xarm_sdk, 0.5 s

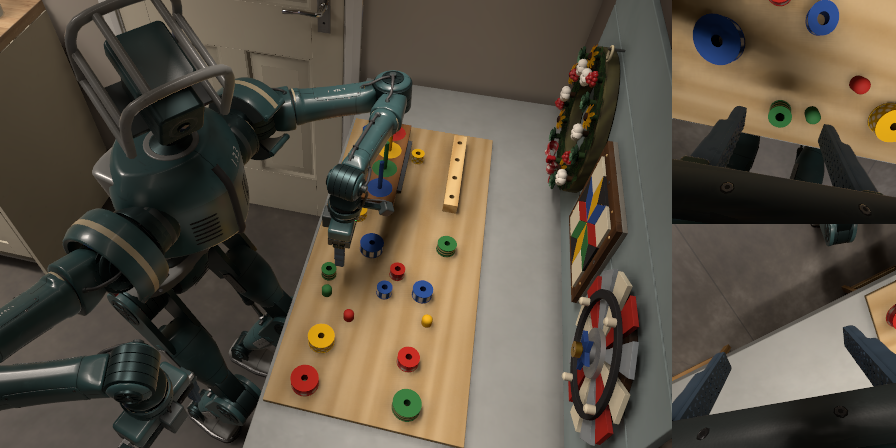R 291 -389 240, 0 0 -100, 0 100 0, 110. L 329 127 132, -1 1 -100, 26 -96 -1, 71. Base. Camera 660 -532 1121, -30 56 -78, 88 48 0
right.set_servo_cartesian([291.3, -389.2, 239.8, -179.9, 0.0, -180.0])
right.set_gripper_position(850)
left.set_servo_cartesian([328.7, 126.6, 131.6, -179.6, 0.3, 15.2])
left.set_gripper_position(551)
base.move(0.0, 0.0, 0.0)

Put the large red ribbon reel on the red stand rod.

right.set_servo_cartesian([291.2, -389.3, 239.7, -180.0, 0.0, -180.0])
left.set_servo_cartesian([355.0, -12.1, 109.9, -180.0, 0.2, 15.3])
